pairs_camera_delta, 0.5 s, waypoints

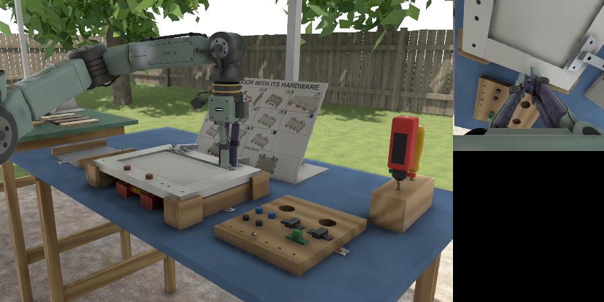R 0 19 887, 0 97 25, 39 -23 89, 8. Base. Camera 360, 0 -97 -26

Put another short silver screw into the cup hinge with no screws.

position x=-15 y=-36 z=+111 rotation rx=+0.3 ry=+0.0 rz=+0.0 grip=-8
